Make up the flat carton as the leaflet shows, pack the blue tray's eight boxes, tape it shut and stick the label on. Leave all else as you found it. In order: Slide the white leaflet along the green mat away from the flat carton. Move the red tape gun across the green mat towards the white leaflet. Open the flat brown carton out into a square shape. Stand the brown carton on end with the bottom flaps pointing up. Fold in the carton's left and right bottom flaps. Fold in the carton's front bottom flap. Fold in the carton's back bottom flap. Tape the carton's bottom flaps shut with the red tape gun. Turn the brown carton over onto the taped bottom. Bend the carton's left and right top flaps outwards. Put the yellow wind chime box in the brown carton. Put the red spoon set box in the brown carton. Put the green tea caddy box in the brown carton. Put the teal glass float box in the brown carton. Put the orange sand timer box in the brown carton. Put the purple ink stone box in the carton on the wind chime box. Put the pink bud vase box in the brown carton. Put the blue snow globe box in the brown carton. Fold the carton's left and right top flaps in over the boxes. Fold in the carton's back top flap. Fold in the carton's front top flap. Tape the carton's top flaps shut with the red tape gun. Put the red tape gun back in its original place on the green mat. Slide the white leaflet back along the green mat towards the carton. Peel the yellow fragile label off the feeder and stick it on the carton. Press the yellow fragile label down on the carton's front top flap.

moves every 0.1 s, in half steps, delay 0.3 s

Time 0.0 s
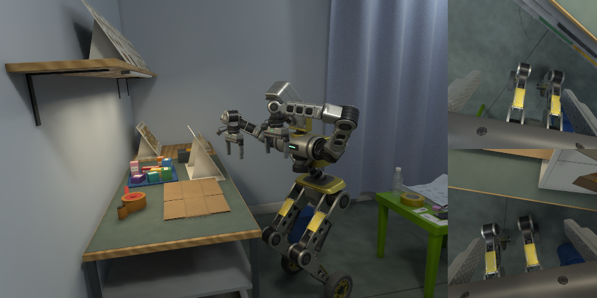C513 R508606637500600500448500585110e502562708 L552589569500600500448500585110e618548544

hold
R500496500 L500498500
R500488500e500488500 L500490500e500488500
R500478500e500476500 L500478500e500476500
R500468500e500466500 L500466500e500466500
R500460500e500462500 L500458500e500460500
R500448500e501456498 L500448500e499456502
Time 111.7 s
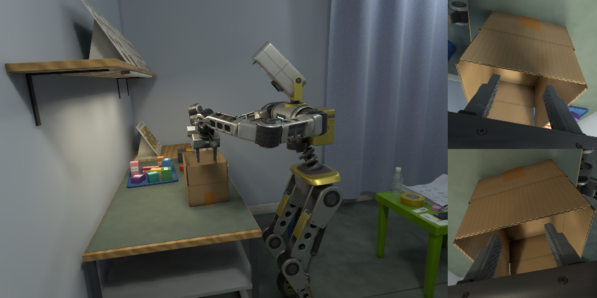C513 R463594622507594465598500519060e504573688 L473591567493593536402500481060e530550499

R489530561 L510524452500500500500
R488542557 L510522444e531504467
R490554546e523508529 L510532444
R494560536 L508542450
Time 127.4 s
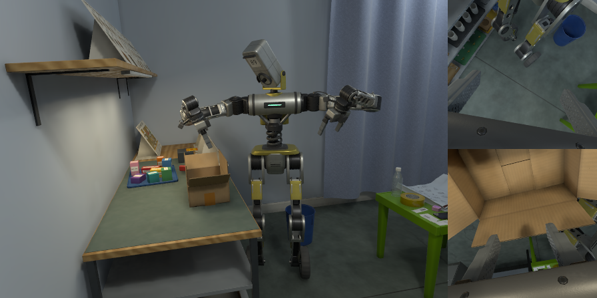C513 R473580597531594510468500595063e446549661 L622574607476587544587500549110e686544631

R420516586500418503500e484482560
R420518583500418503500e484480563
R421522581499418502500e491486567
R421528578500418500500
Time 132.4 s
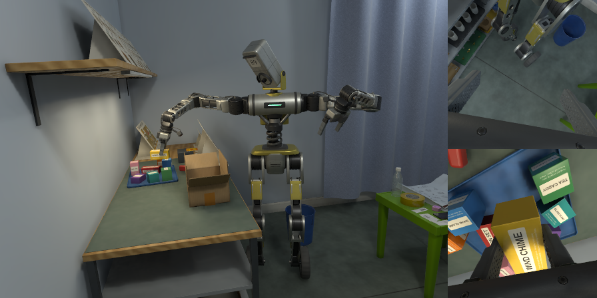C513 R405600663472596499503500400049e451534728 L622574606476587544587500549110e686544631

R560444425501496498500e473514448
R560446425500496500500
R562456421500496500500
R564468418500496500500
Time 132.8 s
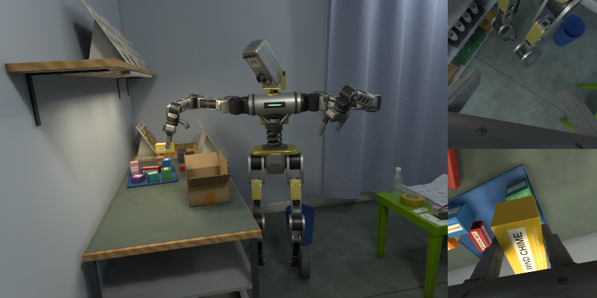C513 R418588647472596499506500400049e446537719 L622574606476587544587500549110e686544631

R567484415500496500500
R568496413498496499500
R569502412498496499500
R569502412500496500500
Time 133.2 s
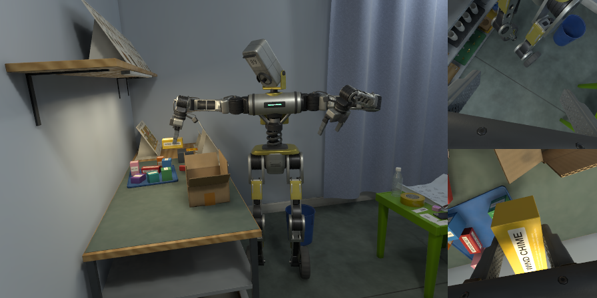C513 R432581630472596498509500400049e441540702 L622574606476587544587500549110e686544631

R571502413500496500500
R569500412500494500500
R569500412
R569502412499496502500
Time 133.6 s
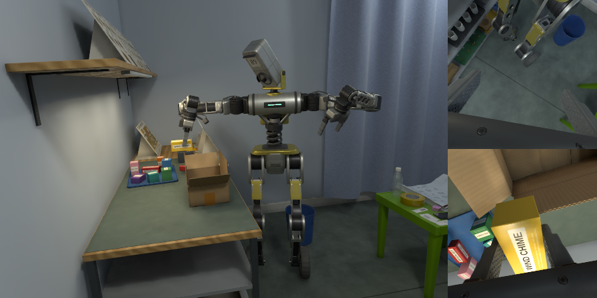C513 R447581612473596497511500401049e441544680 L622574606476587544587500549110e686544631

R571502413497496500500e536496403
R566500419498496499500e538486414
R541498451e526486447
R515500483500498500500
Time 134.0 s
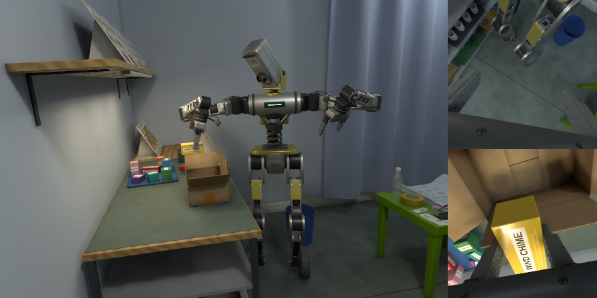C513 R462582593472596496514500401049e447546658 L622574606476587544587500549110e686544631

hold
hold
hold
hold
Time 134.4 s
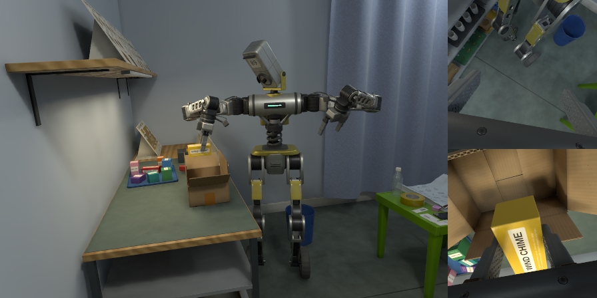C513 R468582587473596496516500401049e450545652 L622574606476587544587500549110e685545631

hold
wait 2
R496544499
R492588497
R491608496
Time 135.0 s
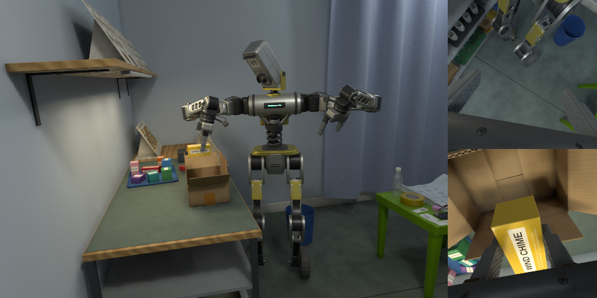C513 R468582587473596496516500401049e450545652 L622574606476587544587500549110e685545631

R492604494
R495600496
R497594498
R498590499
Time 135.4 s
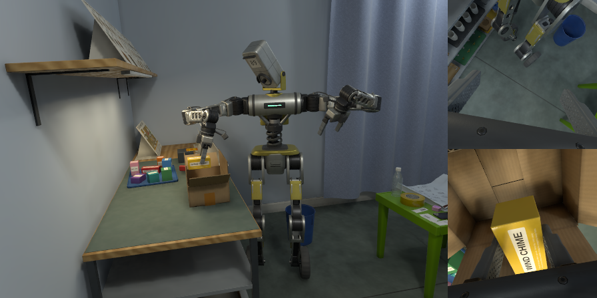C513 R466602586473596496516500401049e450552653 L622574606476587544587500549110e685545631

R500584500
R500572500
R500556500
R500542500
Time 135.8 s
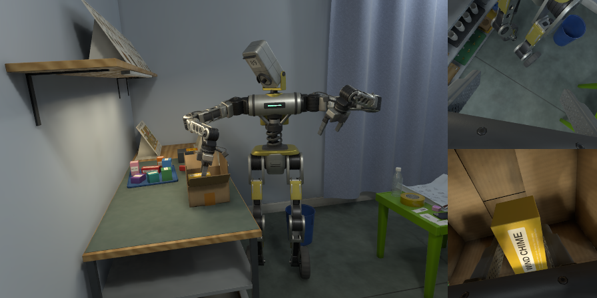C513 R465622586473596496516500401049e452559653 L622574606476587544587500549110e685545631

R500532500500500500510
R500518500499500502506
Re501494498
hold
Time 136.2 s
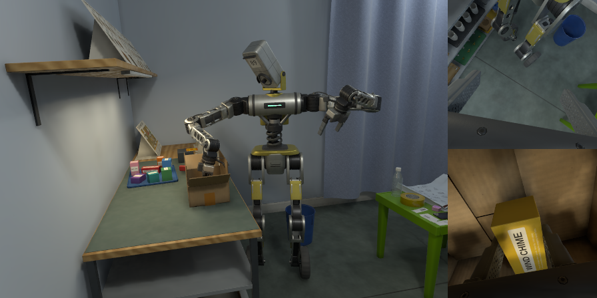C513 R465632586473596496516500401049e453563653 L622574606476587544587500549110e685545631

R500490500
R500454500
R500410500
R502390501
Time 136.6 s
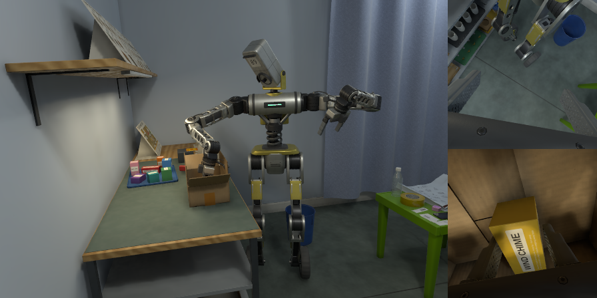C513 R465632586472596495516500401055e453562653 L622574606476587544587500549110e686544631

R505388504
R506390505
R505390506
R503396510501500498500
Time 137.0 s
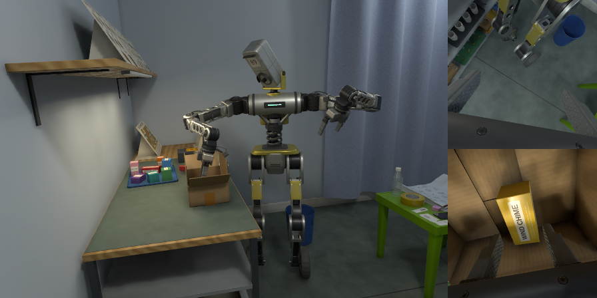C513 R466611586472596495516499401055e450555654 L622574606476587544587500549110e686544631

R494408518
R471442543501502498500
R446474567501504498503
R431496581501504498500
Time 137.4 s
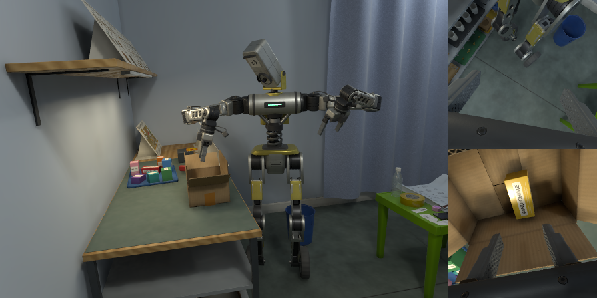C513 R466589588473596495516500401055e449548655 L622574606476587544587500549110e686544631

R428500581501502496500
R429500584501504496500
R429500584501504496504
R428500586
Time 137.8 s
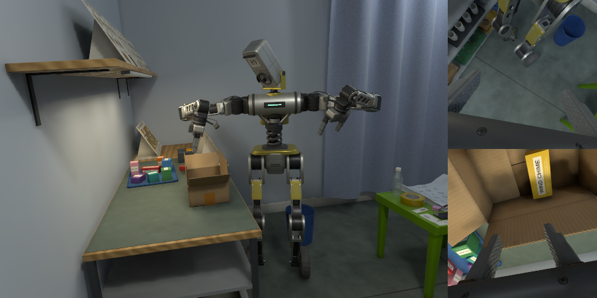C513 R453586604475597496514500401058e442546672 L622574606476587544587500549110e686544631

R426502585501504498500
R429502584501504498500
R430506583501504496500
R430516583501504496500e515488578
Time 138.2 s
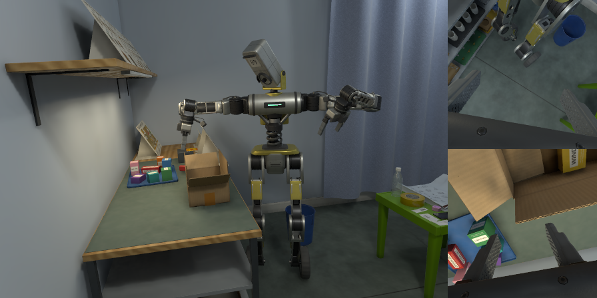C513 R437586622477597497511500401062e440542694 L622574606475587544587500549110e686544631

R428526581501504498500e520490571
R432532579501504498500e520492561
R432538579501504498500
R434540578500504497500
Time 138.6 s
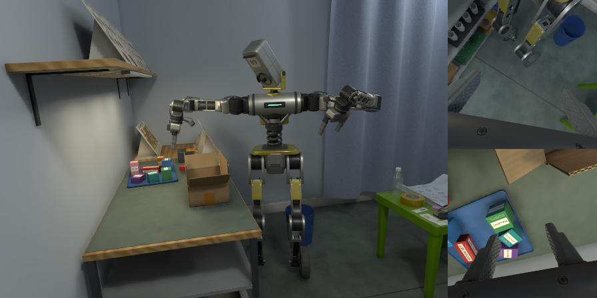C513 R422589639479598498509500400062e443539712 L622574606476587544587500549110e686544631

R432540579500504497500
R434540578500504497500
R432540579500504497500
R434540578500504497500
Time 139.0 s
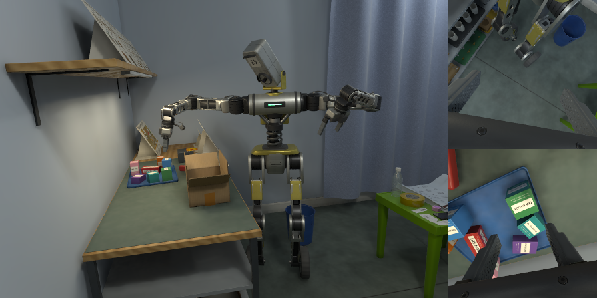C513 R408597656481598498506500400062e447537722 L622574606476587544587500549110e686544631

R434540578501504498500
R432540579501504498500e500514503
R432540579501502498500
R434540578500502497500
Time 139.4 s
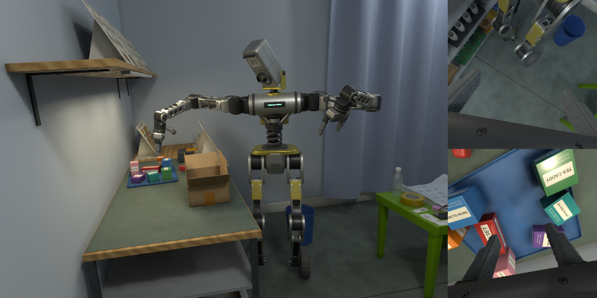C513 R393606672484599499503499400062e449536725 L622574606476587544587500549110e686544631

R438536571501504498500
R460522545
hold
R499500502500500500500
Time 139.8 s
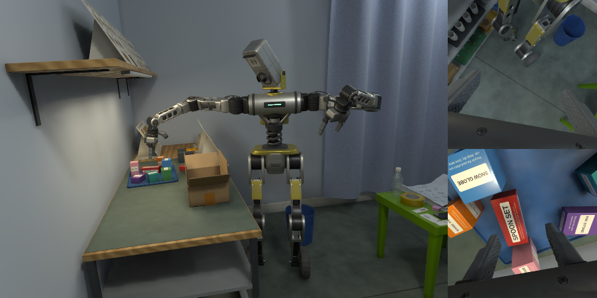C513 R379615688486599499500500400062e447540722 L622574606476587544587500549110e686544631

hold
hold
hold
hold
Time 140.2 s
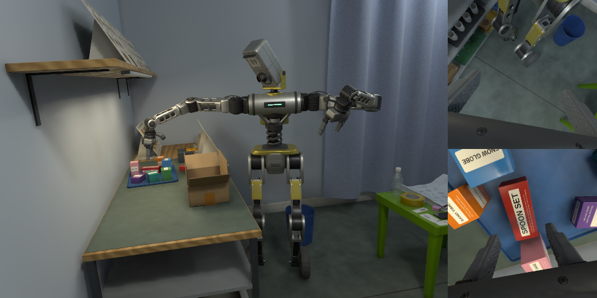C513 R377616691486599500500500400062e447540721 L622574606476587544587500549110e686544631

R500524500
R500550500
R498562499500498500500
R500560500
R500548500
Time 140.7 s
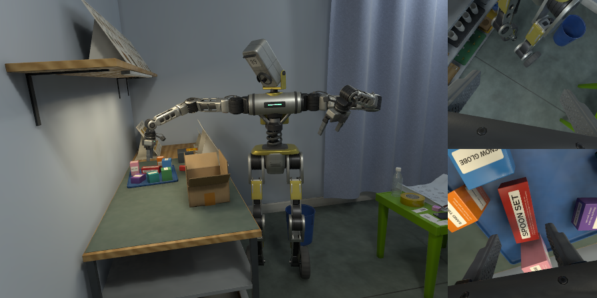C513 R377621691486599500500500400062e446541720 L622574606476587544587500549110e686544631

R500536500
R500530500
R499526502
R499516502
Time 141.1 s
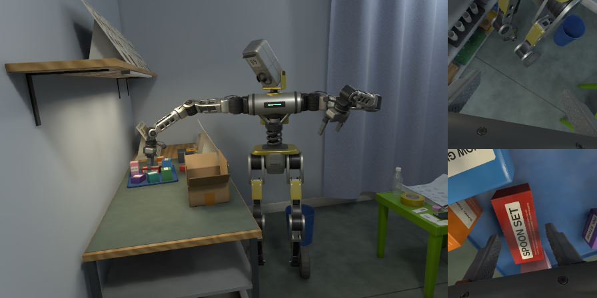C513 R377631690486599500501500400062e444544715 L622574606476587544587500549110e686544631

hold
hold
R500500500500500500480
hold
